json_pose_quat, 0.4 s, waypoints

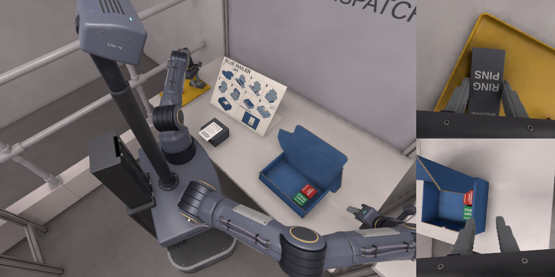R 558 -407 1000, 12 57 -81, 43 -77 -47, 30. L 331 724 820, 17 -20 -96, -74 -67 0, 44. Base. Camera 57 -488 1831, 14 58 -80, 93 -35 -9
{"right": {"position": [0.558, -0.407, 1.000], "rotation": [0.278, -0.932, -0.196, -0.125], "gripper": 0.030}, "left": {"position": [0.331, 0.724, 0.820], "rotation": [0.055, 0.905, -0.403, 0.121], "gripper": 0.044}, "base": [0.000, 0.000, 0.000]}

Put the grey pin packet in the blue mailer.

{"left": {"position": [0.330, 0.723, 0.833], "rotation": [0.056, 0.905, -0.403, 0.121], "gripper": 0.034}}
